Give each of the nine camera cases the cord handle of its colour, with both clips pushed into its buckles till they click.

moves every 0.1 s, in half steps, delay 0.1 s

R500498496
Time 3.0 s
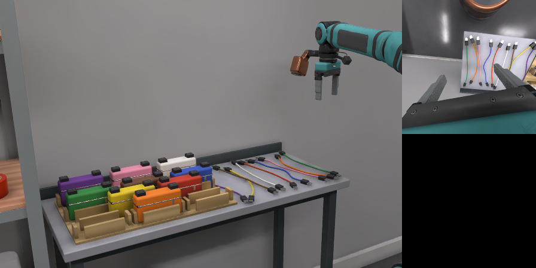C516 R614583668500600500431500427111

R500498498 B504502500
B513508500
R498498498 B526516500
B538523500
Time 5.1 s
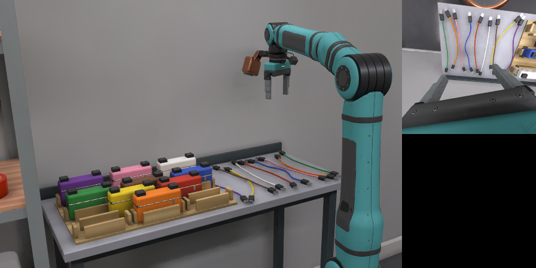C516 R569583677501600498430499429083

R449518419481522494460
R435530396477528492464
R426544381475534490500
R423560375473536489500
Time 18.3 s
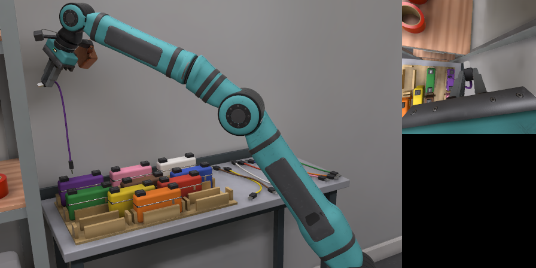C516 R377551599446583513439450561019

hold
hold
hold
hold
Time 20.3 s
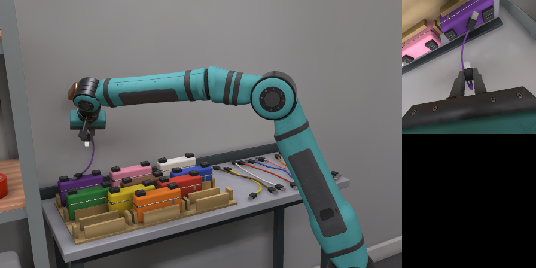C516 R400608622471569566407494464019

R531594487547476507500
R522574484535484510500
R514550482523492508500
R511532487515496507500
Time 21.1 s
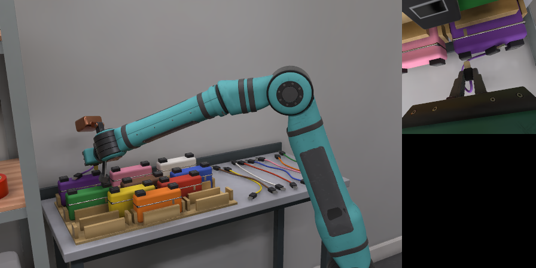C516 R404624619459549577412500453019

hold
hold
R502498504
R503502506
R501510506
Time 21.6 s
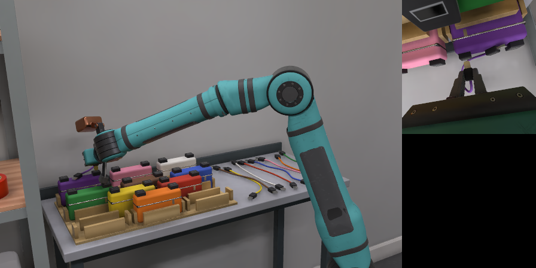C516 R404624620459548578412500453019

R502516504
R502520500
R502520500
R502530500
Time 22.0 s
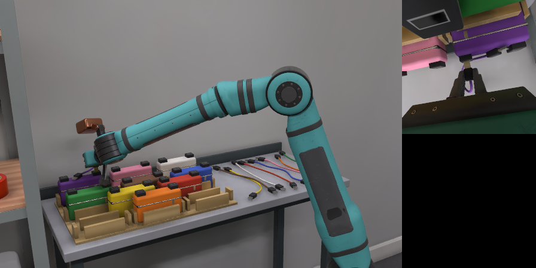C516 R404625620458546578412500453019

R502540500
R502544502
hold
R500536502
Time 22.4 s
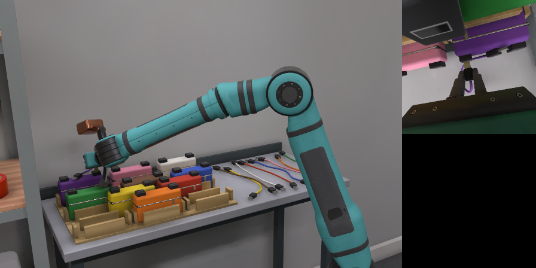C516 R404625620457543580412500453019

R500530502
R500528502
hold
hold
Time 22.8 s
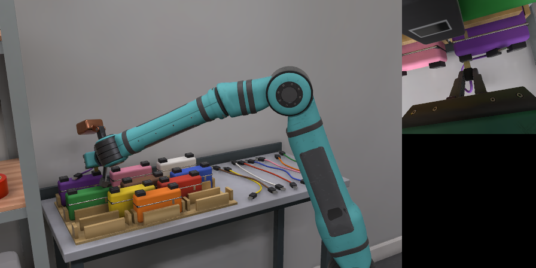C516 R404625620458545579412500453019

hold
R502514502
R502504502
R502498502
R502494502
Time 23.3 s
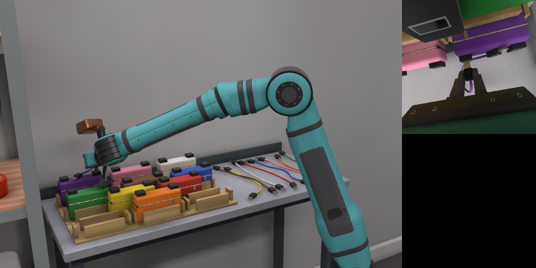C516 R404625620459546578412500453019

R502492502502500500500
R500492502506500503500
R502494502509500505500
R502498502
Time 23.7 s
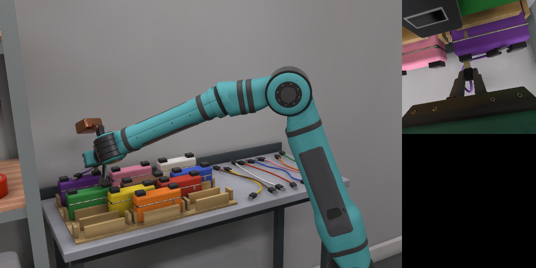C516 R404625620459546579412500453019

R504504500
R504508500
R502508500
R502508500
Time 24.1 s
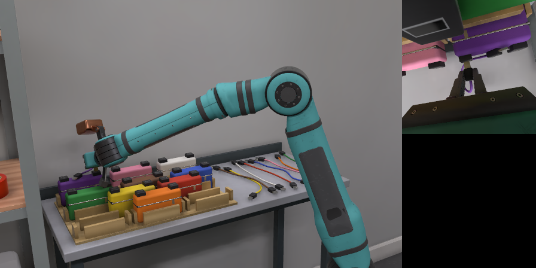C516 R404626620458544579412500453019

hold
hold
hold
hold
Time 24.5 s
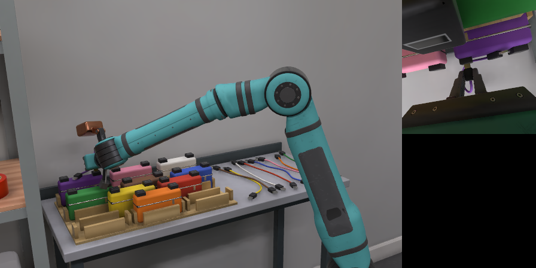C516 R404627620458544580412500453019

hold
R504498498498500498509
R506498495496500496500
R506498495494500497500
R504498498492500497509
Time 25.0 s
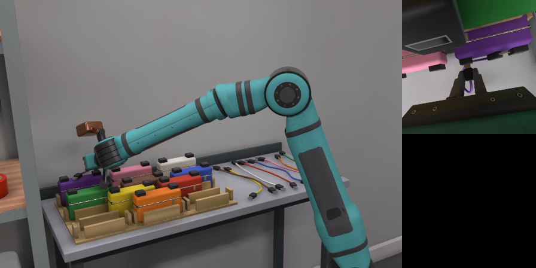C516 R404627620458545579412501453020

hold
R504496500496500498509
hold
hold
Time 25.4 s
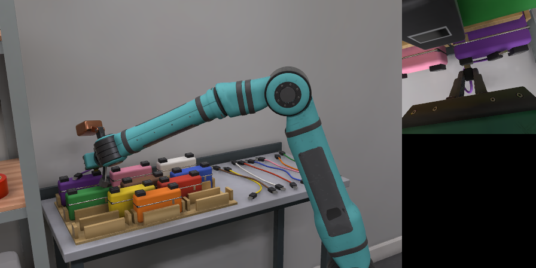C516 R404627620459548578412500453020

hold
R504506500500500500490
R504516500
R504524500
R504526500498500498500
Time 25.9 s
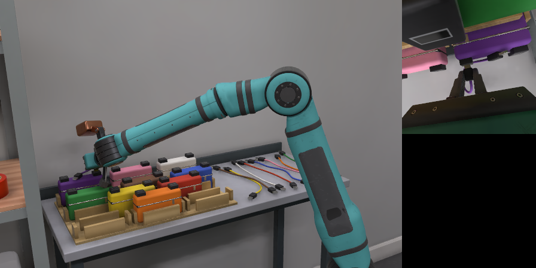C516 R404628620459547578412500453019

R502522498
hold
R504506498
R504498498
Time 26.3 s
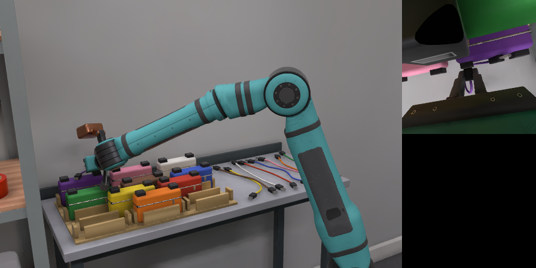C516 R404629620458546579412500453019

R504496498
hold
hold
hold
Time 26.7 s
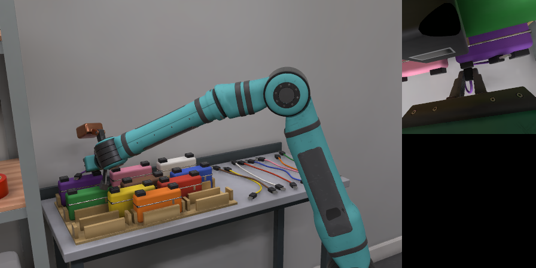C516 R404629620459547578411500453019

R504496500500500500500
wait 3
R502496500500500500500
hold
hold
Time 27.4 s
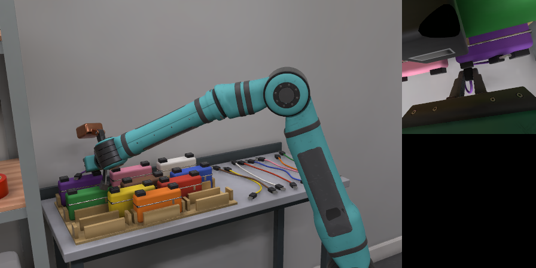C516 R404629620459547578411500454019

hold
R504496500500500500511
hold
hold
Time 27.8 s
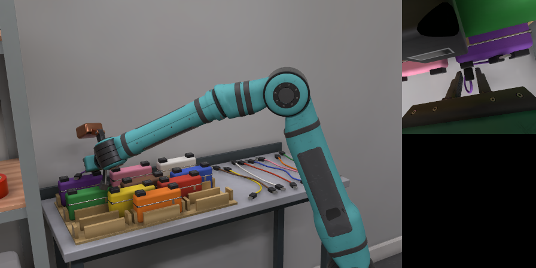C516 R404629620459547578411500454030

hold
R502496500
R505492493498500500500
R509486485
R513472474496500498500
R517458468494504499500
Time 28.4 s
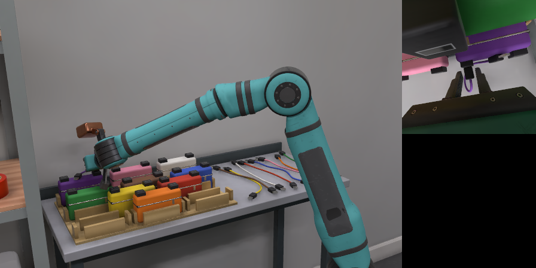C516 R405628619459548578411500454030

R512448465484510498500
R503444466474520497500
R487450471461532494500
R471460477449544491500
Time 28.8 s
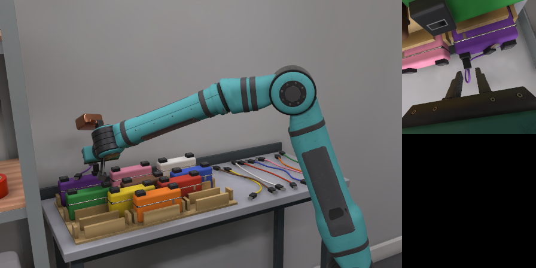C516 R406620613467557575408497462030

R452480487437556490500
R441500494433562489500
R439514498435562489500
R444518500445556490500
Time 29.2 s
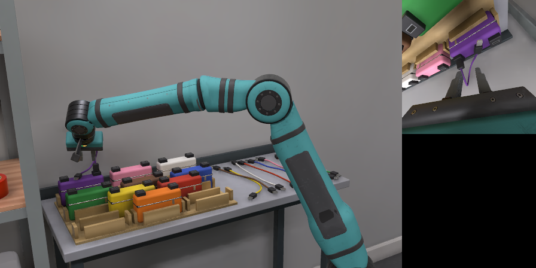C516 R397619612492581558400495494030

R458516498457546490500
R470514499469534493500
R482510500
R492504501492510497500
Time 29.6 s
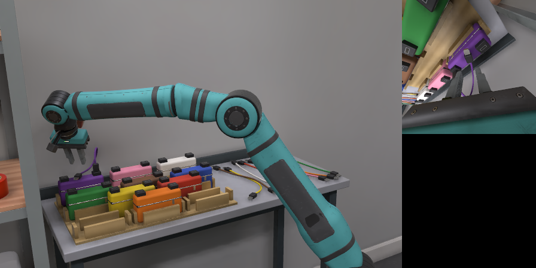C516 R391622612506591541401500516030

hold
hold
hold
hold
hold
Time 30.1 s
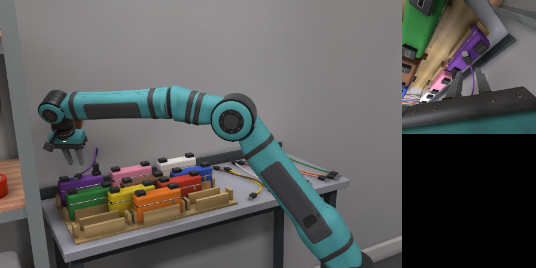C516 R391622612508592539402501517030

R502512500494494503497
R502528498488488503500
R504548498482484504500
R504556500480482504500
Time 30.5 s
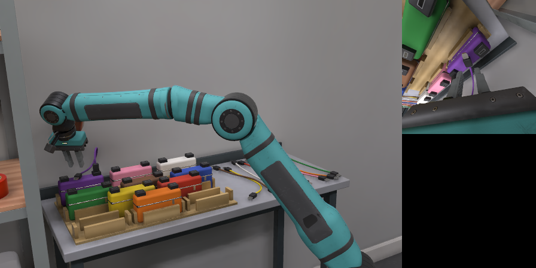C516 R391626612505593535401501513027

R504552500482486504500
R502538500
R502520498
hold
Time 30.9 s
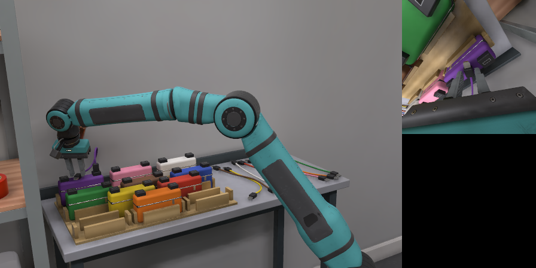C516 R391633612502596528400500507027

R504502500498500500500
hold
hold
hold
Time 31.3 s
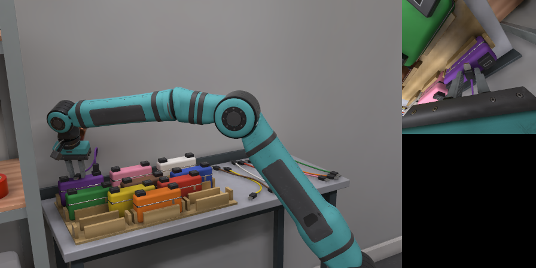C516 R391634612502596528400500507027

R502496500500500502473
hold
hold
R502496500500500500500
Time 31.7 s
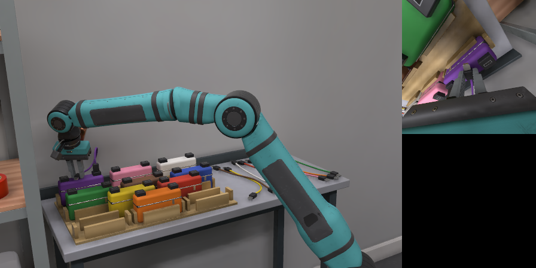C516 R391634612501596528400500507019

R502496500500504500500
R504496500500516500500
R508494497498536500500
R512494497498562500500
R514494495498582500500
